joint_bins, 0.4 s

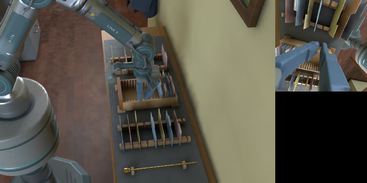R joints 14 27 106 0 47 -97, 535 -125 153, -1 1 -100, -99 13 1, 8. Torso joints 221. Base. Camera 305 -898 1041, 18 66 -73, 97 -26 1

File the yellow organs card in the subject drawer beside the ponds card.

145 126 145 128 112 112 25 128 128 128 128
